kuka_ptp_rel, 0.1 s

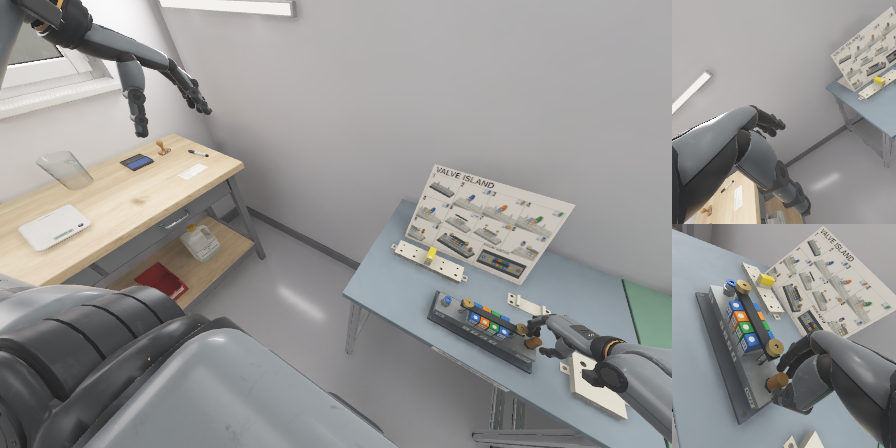R joints 16 73 -44 105 66 -32 0, 535 -327 84, -1 -1 -100, 84 54 -1, 24, tips 16 27 123, 25 67 124, 6 67 124, -13 40 65. L joints -40 75 85 120 101 -98 11, 330 509 552, 0 0 -100, -100 0 0, 96, tips 17 13 122, 29 -106 123, 6 -107 125, -18 -107 121. Torso joints 816. Base. Camera 119 41 720, 58 35 -73, 51 -86 0

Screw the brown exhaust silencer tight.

R: PTP_REL {A1 0.35, A2 -0.04, A3 -0.06, A4 -0.32, A5 1.24, A6 -0.33, A7 -1.70}
R: GRIP(25.0)
R: SET_ring({ring_x 0.1, ring_y -0.1, ring_z 1.5})
L: PTP_REL {A1 0.00, A2 -0.03, A3 0.00, A4 -0.02, A5 0.00, A6 0.00, A7 -0.05}
